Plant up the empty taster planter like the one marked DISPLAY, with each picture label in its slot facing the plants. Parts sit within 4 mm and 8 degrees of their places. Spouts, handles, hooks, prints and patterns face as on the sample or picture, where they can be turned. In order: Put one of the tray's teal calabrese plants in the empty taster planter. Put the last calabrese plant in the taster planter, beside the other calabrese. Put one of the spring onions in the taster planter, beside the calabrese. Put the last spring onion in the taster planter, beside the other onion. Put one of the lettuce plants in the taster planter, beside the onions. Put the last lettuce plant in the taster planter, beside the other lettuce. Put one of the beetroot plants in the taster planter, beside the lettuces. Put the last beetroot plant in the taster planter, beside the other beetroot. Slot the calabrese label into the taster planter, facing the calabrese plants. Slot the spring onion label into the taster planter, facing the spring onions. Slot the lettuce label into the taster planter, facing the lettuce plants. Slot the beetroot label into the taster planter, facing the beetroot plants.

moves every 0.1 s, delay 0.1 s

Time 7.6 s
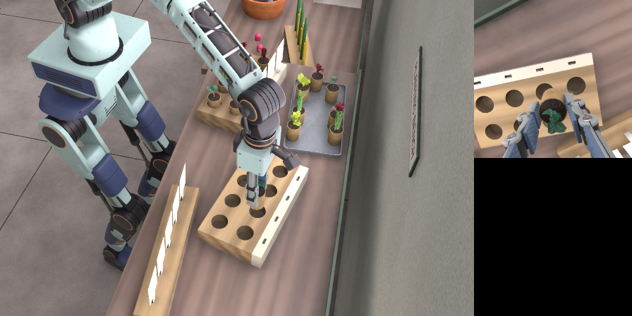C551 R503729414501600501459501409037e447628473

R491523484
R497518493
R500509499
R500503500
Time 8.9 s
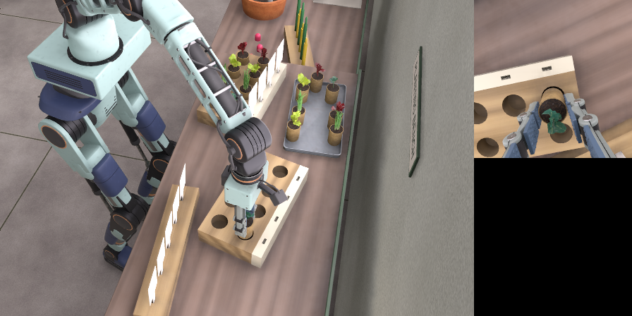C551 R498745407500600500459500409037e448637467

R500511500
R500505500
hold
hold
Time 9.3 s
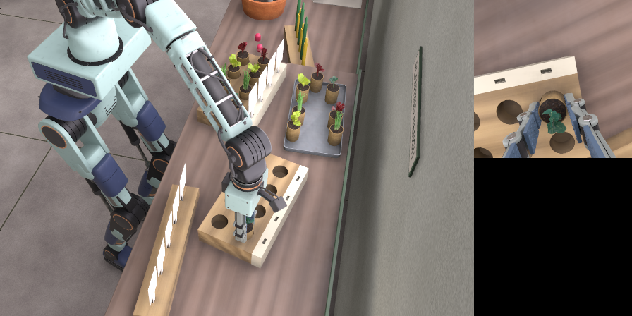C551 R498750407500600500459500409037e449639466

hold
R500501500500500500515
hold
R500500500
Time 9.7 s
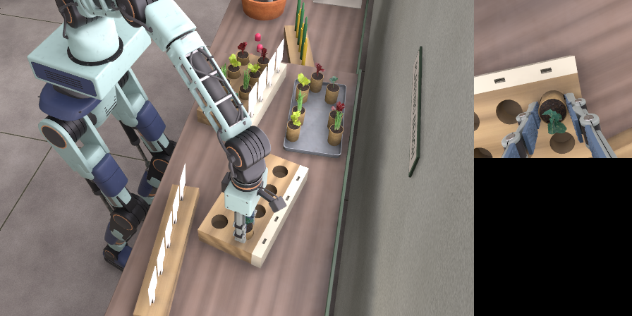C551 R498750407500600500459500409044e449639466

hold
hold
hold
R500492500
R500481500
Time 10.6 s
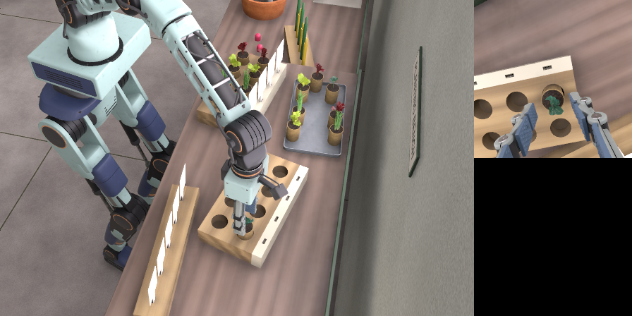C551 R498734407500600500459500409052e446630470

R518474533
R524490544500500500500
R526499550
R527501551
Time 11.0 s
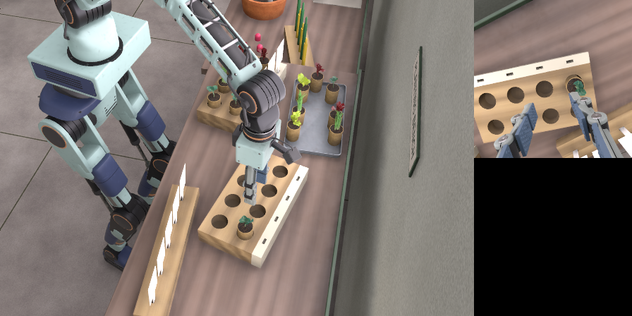C551 R507725422500600500459500409052e448623480

R527501550
R527501550
R526502550
R526502551
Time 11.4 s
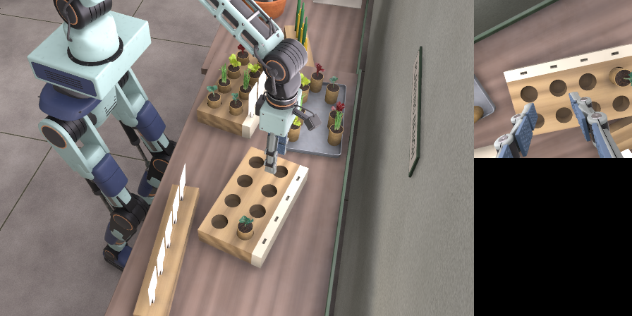C551 R517725441500600500459500409052e452621488

R527501551
R526500549
R526501550
R526502549
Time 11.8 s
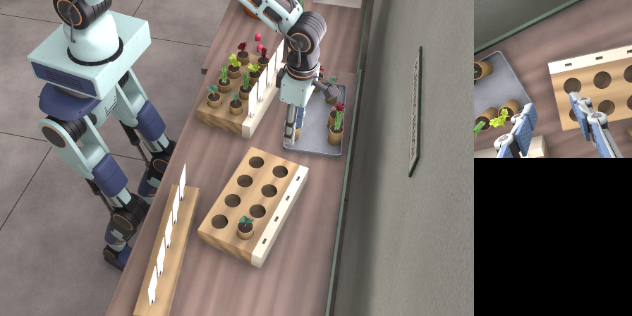C551 R529726463500600500459500409052e457620498

R527502550
R526502550
R526501551500501499500
R527501551
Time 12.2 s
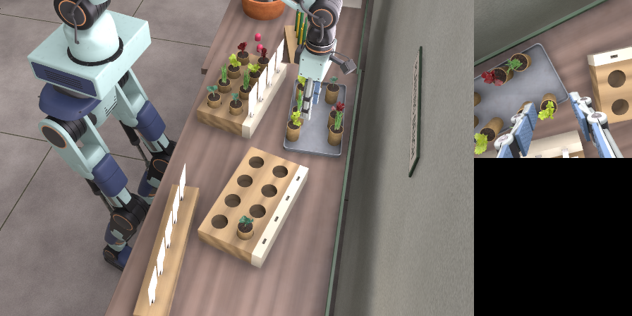C551 R542726487500600500459499409052e465624509

R527502551
R526502550
R526502549
R525504548
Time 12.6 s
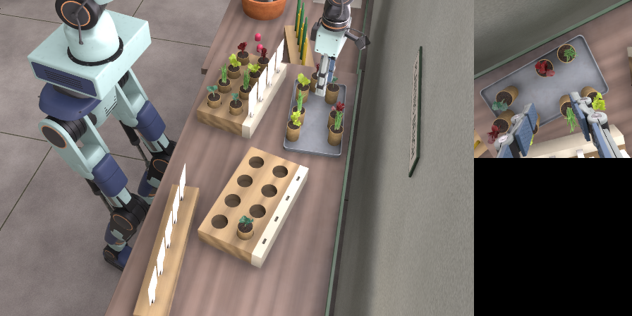C551 R554727509500600499458499409052e473631519

R522513543
R518521534
R512523522
R505519509
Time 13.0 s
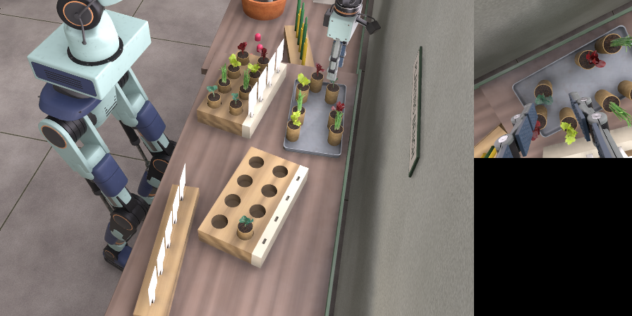C551 R563732525500600499458499409052e478640526

R501510501
hold
R500500500
hold
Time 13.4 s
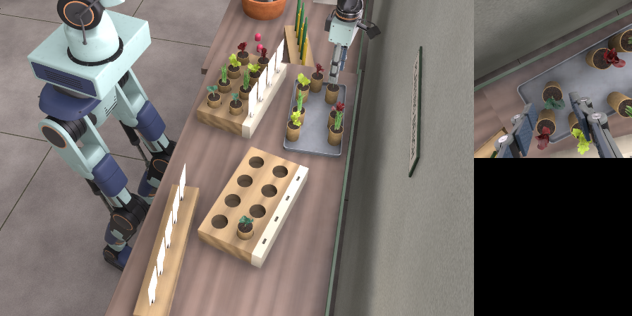C551 R564737527500600500458500409052e480644527

R500502500
R500509500
R500518500
R500526500
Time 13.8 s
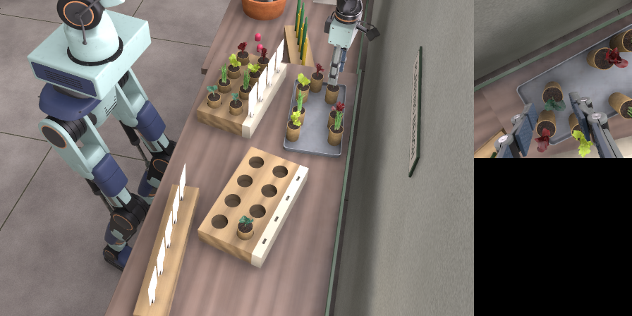C551 R564740527500600500458500409052e480644527

R499531500
R500528500
R500522500
R500513500
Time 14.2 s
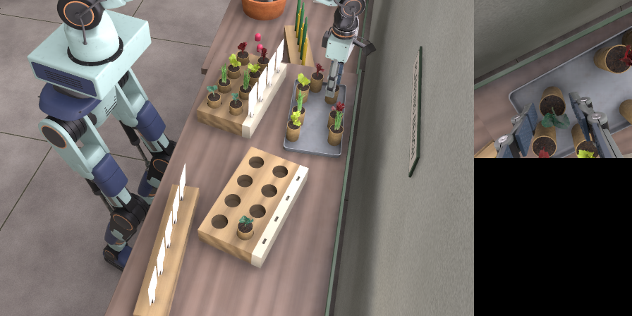C551 R564752527500600500458500409052e483650527

R500507500
hold
hold
R500500500500500500484
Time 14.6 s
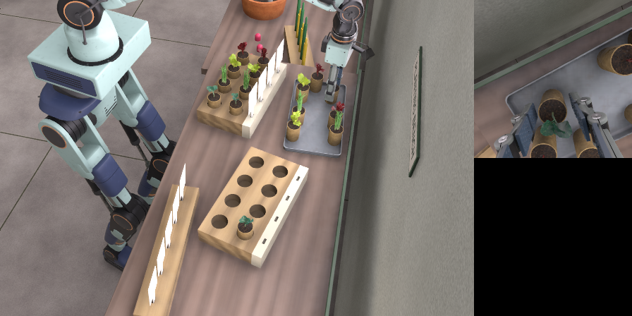C551 R564755527500600500458500409052e483652527

hold
hold
hold
hold
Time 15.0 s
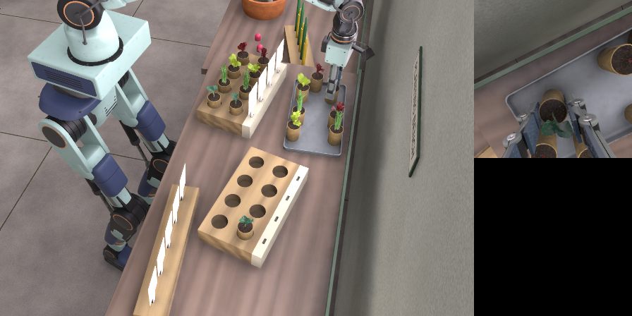C551 R564755528500600500458500409037e483652527

hold
R500491500
R499481498
R495467492
R490457486
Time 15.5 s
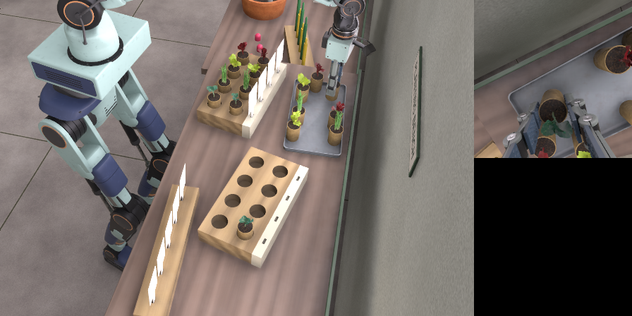C551 R563747526501600499458500409037e481646526

R485454478
R481457472
R479458468
R477460467
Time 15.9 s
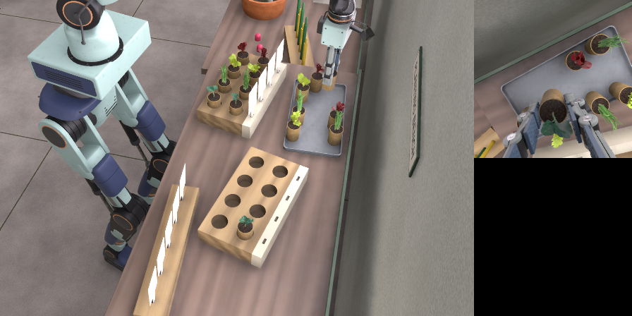C551 R556728515501600500458500409037e472630521

R474468463
R472479460
R470491455
R469500453
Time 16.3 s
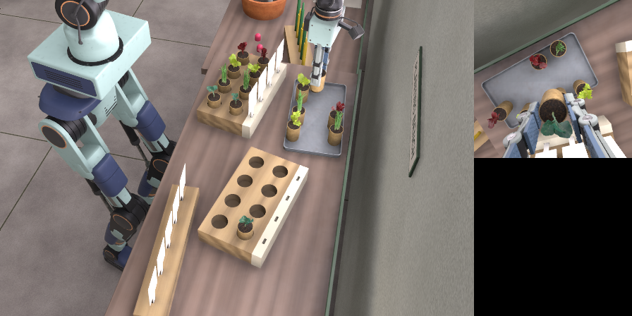C551 R543718498501600500458500409037e461619513

R468505453
R468505454
R468505454
R469506454
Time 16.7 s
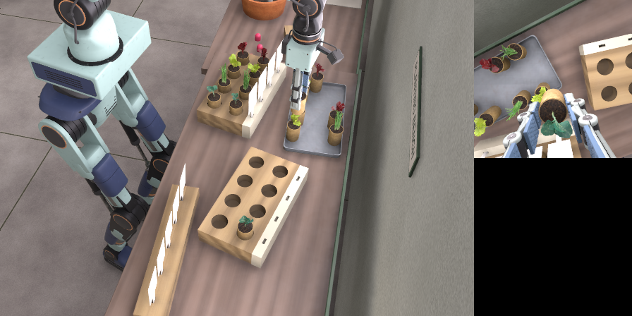C551 R528720478501600500458500409037e454614505

R469506454
R468505453
R468505454
R468505453
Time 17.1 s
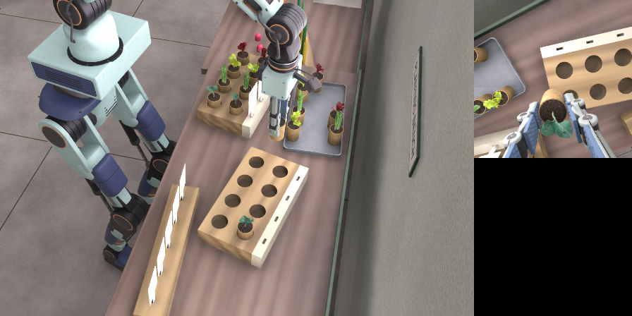C551 R514723458501600500458500409037e448612497

R468506453
R468506454
R467506453500500501500
R468505453
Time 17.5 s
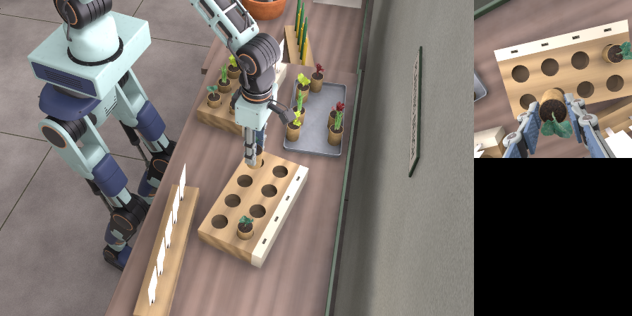C551 R502725440501600500458500409037e444613491

R468506453
R469508456
R472517461500500500500
R478525469
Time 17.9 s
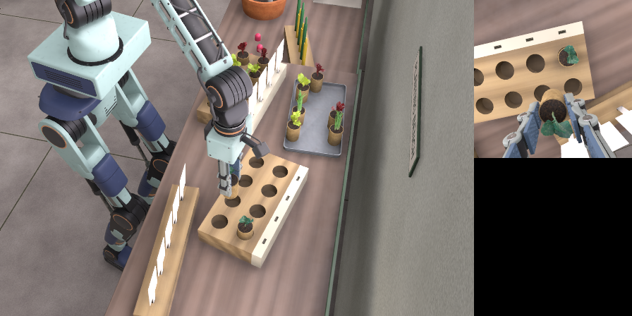C551 R488728421500600500458500409037e440616481

R488526482
R496520493
R500510499
hold
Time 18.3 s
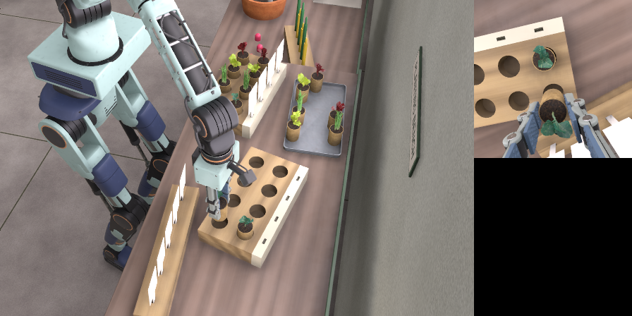C551 R483738414500600501459501409037e440622473

R500500500
hold
R500501500
R499507500
R499514500
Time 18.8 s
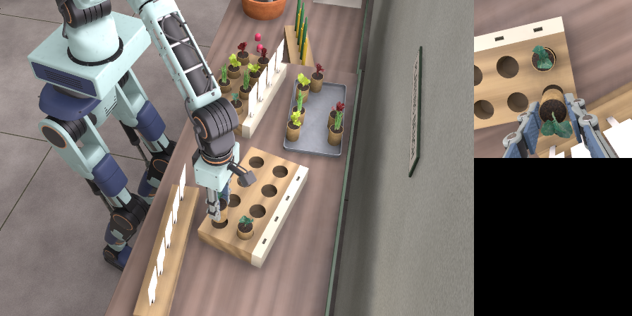C551 R483739414500600500458500409037e440622473

R499517500
R500518500
R500518501499500500500
R500516500
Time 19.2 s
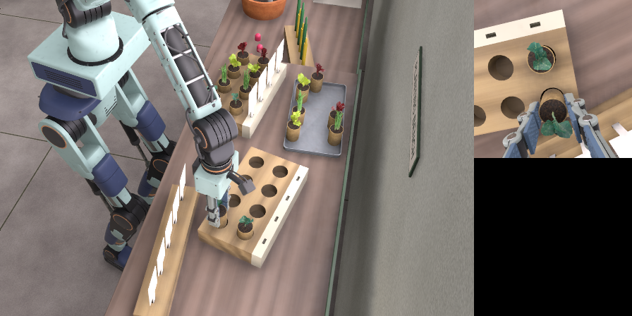C551 R483747414500600500458500409037e442626471

R500511500
R500505500
hold
hold
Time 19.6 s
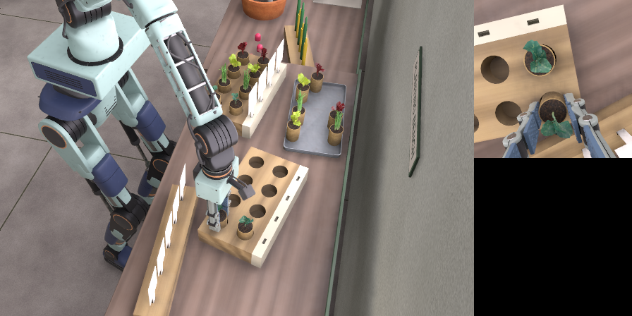C551 R483750414500600500458500409037e443627470

hold
R500500500500500500515
hold
hold
hold
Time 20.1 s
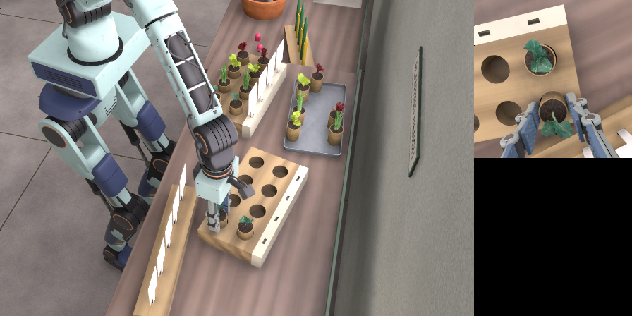C551 R483750414500600500458500409047e443627470

hold
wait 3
R500493500
R500484500
R500469500
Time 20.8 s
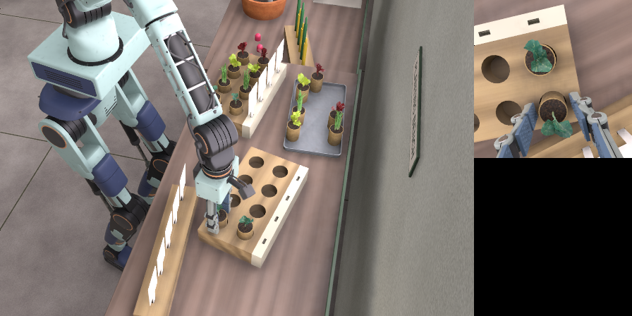C551 R483749414500600500458500409052e442627471

R501458500
R505453504
R510457510501501500500
R522469520501504500500
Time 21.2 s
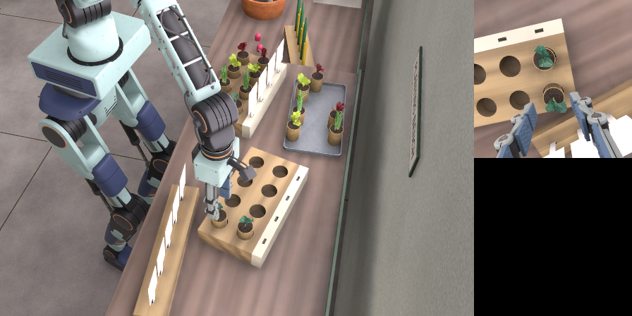C551 R484733415500600499458500409052e439619476

R532484530500506500500
R538493536500506501500
R538497536500506501500
R538499536500507500500
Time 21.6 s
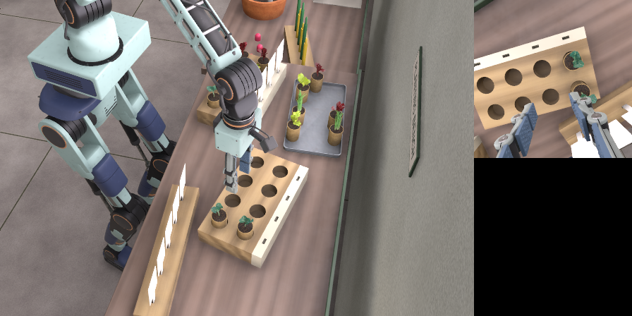C551 R498724428500600500451500413052e445616485

R538499537500507499500
R538498537501507499500
R538498537501506500500
R539499537500506500500
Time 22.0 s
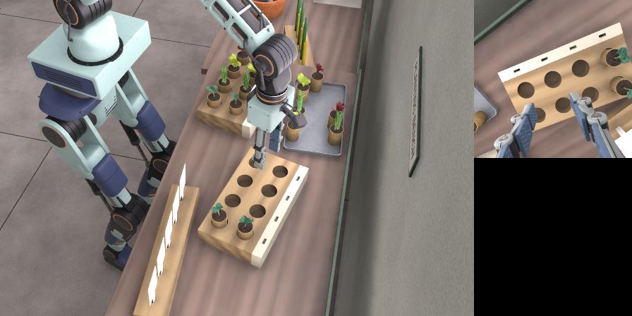C551 R515723444500600500442500419052e452618492

R539498536500507499500
R538498536500507499500
R538498536500506500500
R538499537501506500500
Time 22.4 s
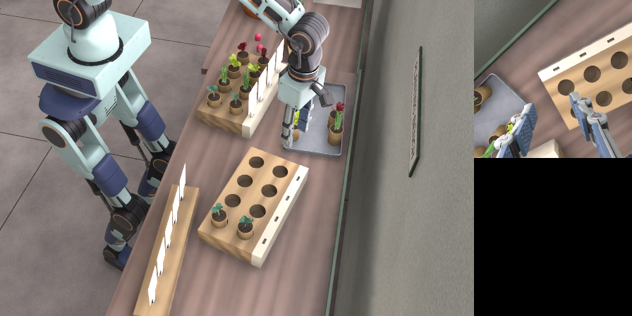C551 R532722459500600500434500425052e461623499

R538499537501507499500
R538499536500507499500
R537499536500506499500
R536505534500506499500
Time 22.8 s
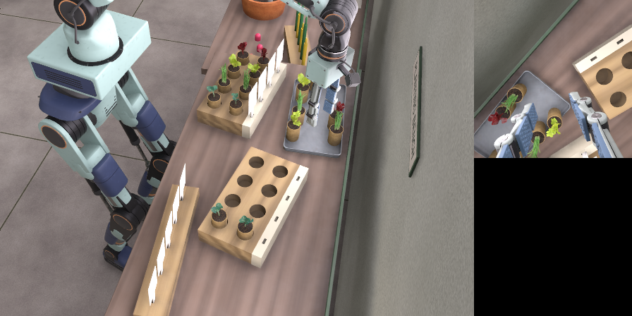C551 R549721475500600500427500432052e471632506

R532512531500506499500
R522526521
R511536511501501500500
R504533503
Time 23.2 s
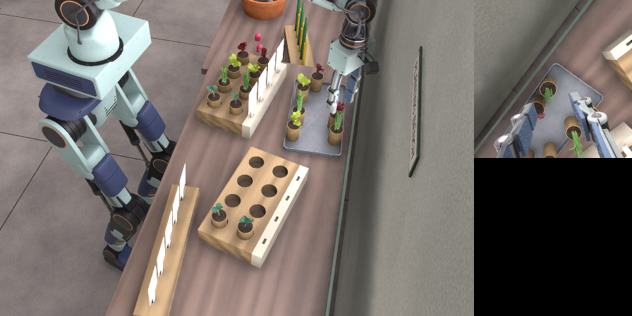C551 R560727486500600500422500437052e477642509

R501522500500500499500
R500509500
hold
hold
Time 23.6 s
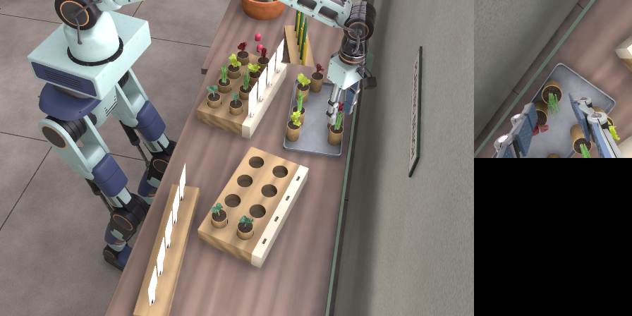C551 R561737486500600500422500437052e479647509

R501509500
R501519500
R501527500
R501530500
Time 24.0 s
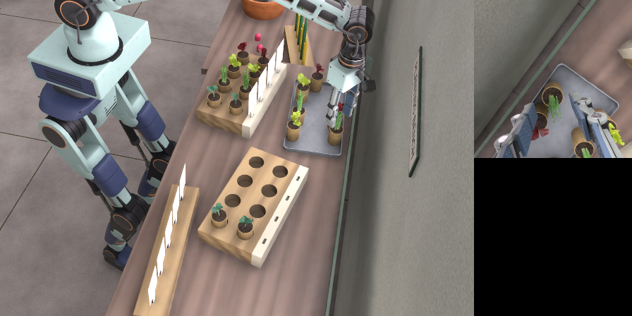C551 R562743486500600500422500437052e481650509

R500527500
R500521500
R500514500
R500507500
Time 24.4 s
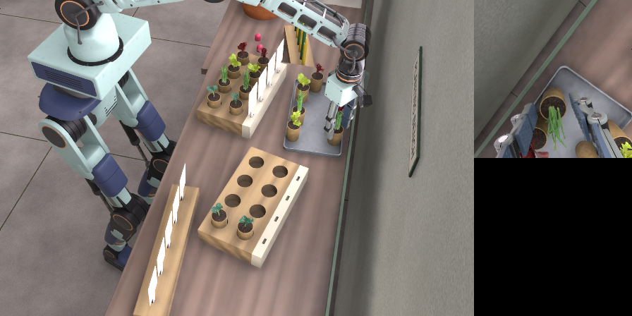C551 R562753487500600500422500437052e482655509

R500503500
hold
hold
R500500500500500500484
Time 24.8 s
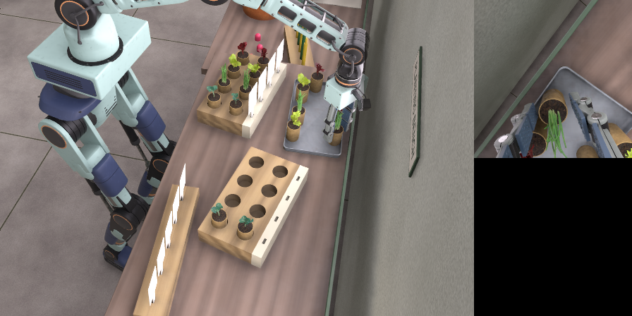C551 R562755487500600500422500437052e482655509

hold
hold
hold
hold
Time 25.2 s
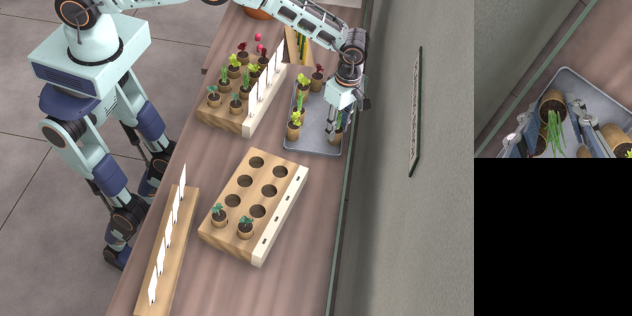C551 R562755487500600500422500437037e482655509

hold
R499492499
R498483497
R492472490500501500500
R485467481
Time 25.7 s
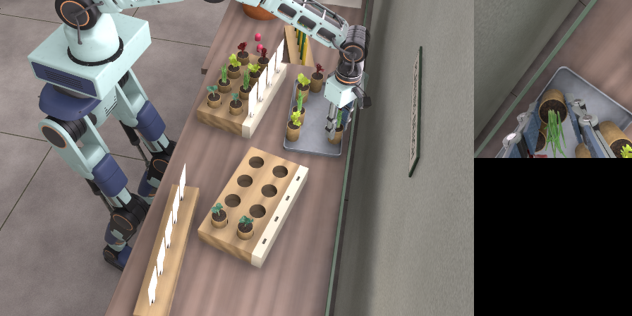C551 R561750486501600500422500437037e481650508

R476472469
R468482461500501500500
R465489458
R466490458500501501500
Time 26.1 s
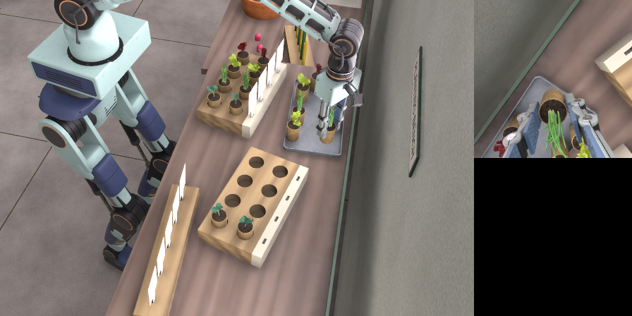C551 R549740472501600500421501438037e472637502

R466490457500501501500
R465490458
R465490458500501500500
R465490457500502501500
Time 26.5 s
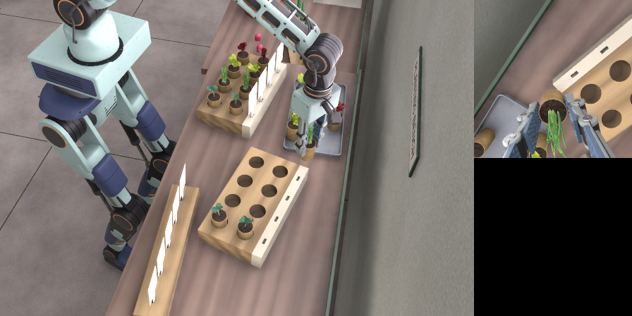C551 R534735454501600500421501439037e464629493

R465490457
R465490457
R464491457500501500500
R467494459
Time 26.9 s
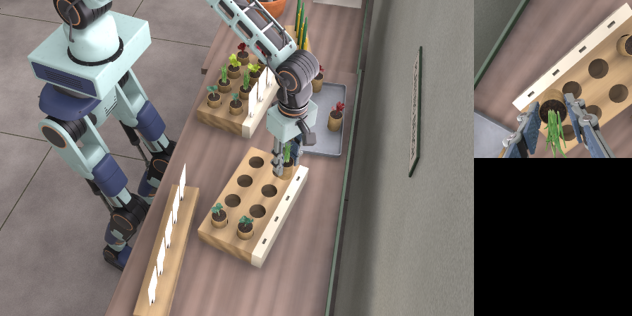C551 R518731436500600501420501441037e456626485

R471503464499501500500
R477515472
R487520484500501501500
R495518494
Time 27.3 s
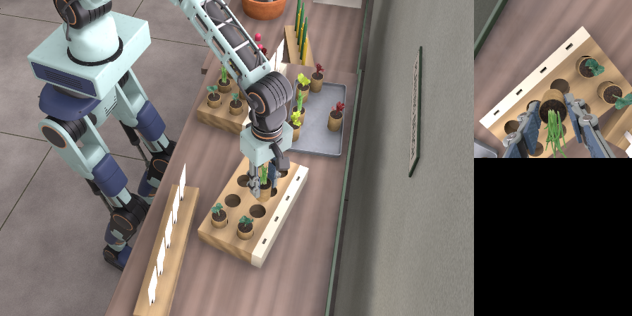C551 R508733423501600500419501441037e453627480

R499511499
hold
hold
hold
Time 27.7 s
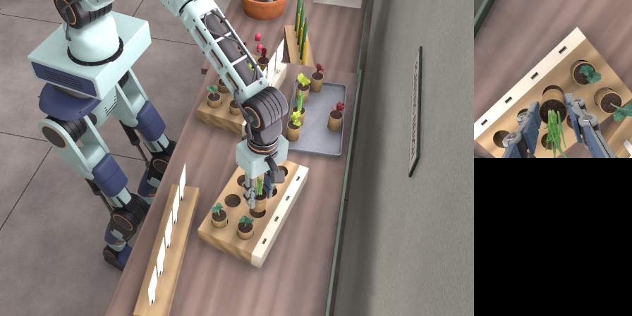C551 R506738421500600500419500442037e453629478

R500507501
R500514501
R500518501
R500518501
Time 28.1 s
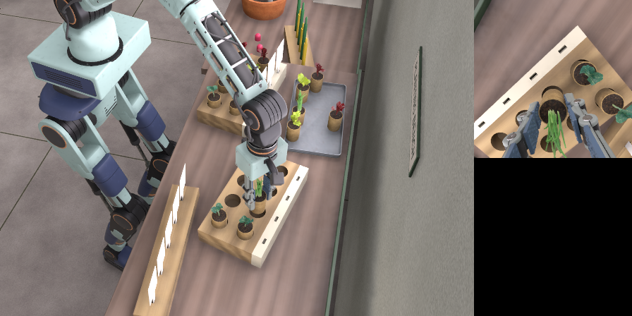C551 R506742421500600500419500442037e455631477

R499517501
R500516500
R500511500
R500505499
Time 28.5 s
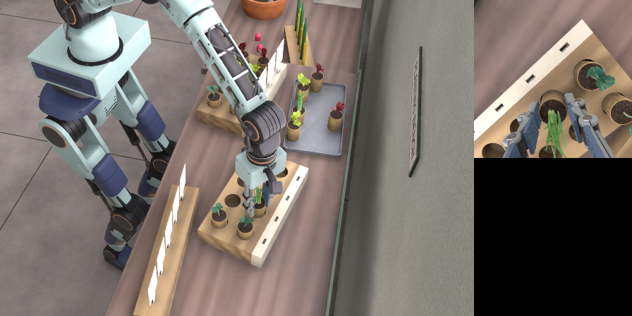C551 R506749421500600500419500442037e456634476

hold
R500500500
hold
hold
R500500500500500500515
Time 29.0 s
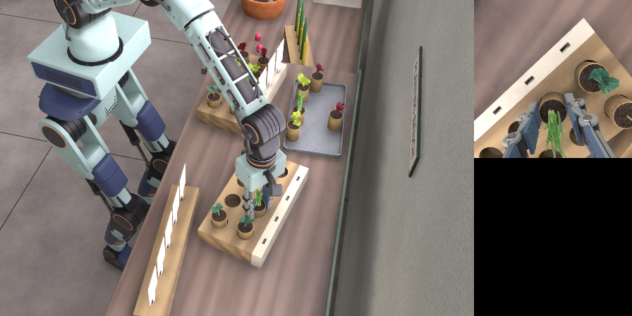C551 R506750421500600500419500442037e456634476

hold
hold
hold
hold
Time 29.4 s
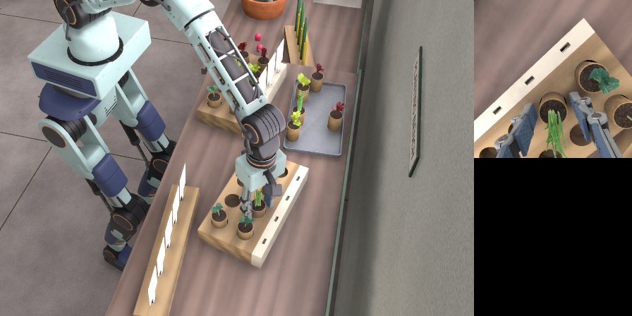C551 R506750421500600500419500442052e456634476

hold
R500493500
R500483500
R500468500
R500457500
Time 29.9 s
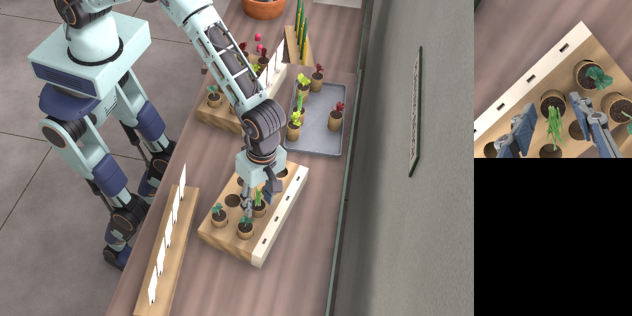C551 R506743421500600500419500442052e454631477

R501450500
R502449502500500500500
R504456511
R508465522500501500500
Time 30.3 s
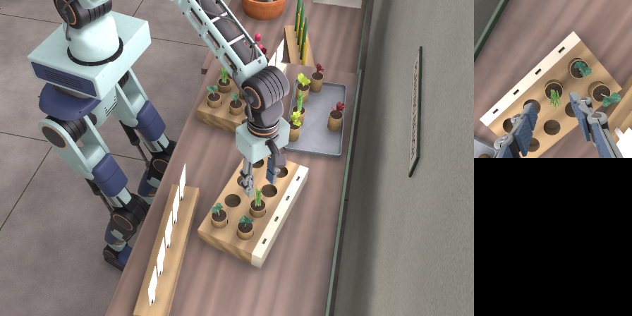C551 R506724422501600500418500442052e451624481

R513480536
R517493546500502501500
R518501550
R519503550501502500500
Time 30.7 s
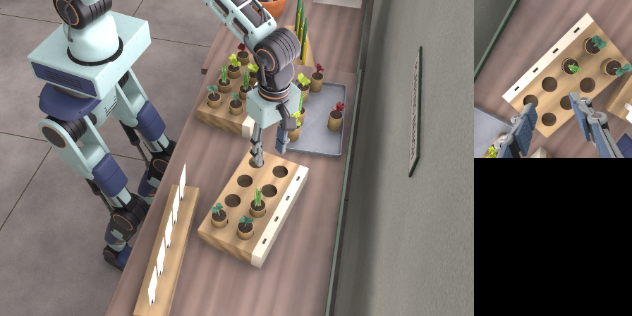C551 R513717439500600499417500444052e450617490

R518503550
R518503550500502500500
R518504551
R519503551500501500500
